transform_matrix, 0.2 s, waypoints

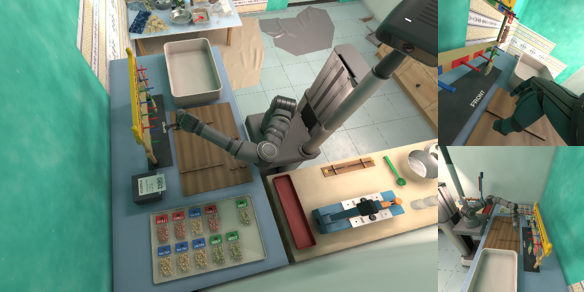R 530 -89 130, 30 -10 -95, -13 -99 6, 38, tips 13 5 104, 13 74 105, 5 36 62. Base. Camera 489 485 1001, -13 -42 -90, -97 23 3
matrix: 0.945 -0.131 0.299 0.530 -0.108 -0.990 -0.095 -0.089 0.309 0.058 -0.949 0.130; gripper: 0.038; thumb: 0.013 0.005 0.104; index: 0.013 0.074 0.105; middle: 0.005 0.036 0.062
base: 0.000 0.000 0.000

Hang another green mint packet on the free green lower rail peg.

matrix: 0.980 -0.154 0.125 0.498 -0.142 -0.985 -0.097 -0.021 0.138 0.077 -0.987 0.133; index: 0.013 0.073 0.105
